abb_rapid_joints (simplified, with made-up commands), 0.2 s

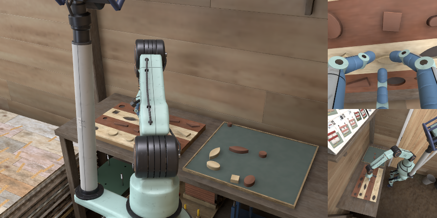R joints -38 49 71 -7 53 -12, 488 382 75, 4 0 -100, 59 81 2, 29, tips 0 -22 146, 19 11 146, -19 11 146. Torso joints 286. Base. Camera -697 -462 904, 74 47 -48, 52 -85 -3
MoveAbsJ [-37.6,49.1,70.9,-7.2,52.9,-12.5], v10, fine, tool0;
g_MoveTo 28.5;
Set_thumb [0.0,-22.2,146.4];
Set_index [19.3,11.1,146.2];
Set_middle [-19.4,11.2,146.2];
Set_torso [285.8];
Set_base [0.0,0.0,0.0];

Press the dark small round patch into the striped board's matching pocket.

MoveAbsJ [-32.9,48.2,71.9,-6.5,51.9,-13.5], v300, fine, tool0;
g_MoveTo 29.3;
Set_thumb [0.0,-21.8,146.6];
Set_index [19.7,11.2,146.4];
Set_middle [-19.8,11.7,146.3];
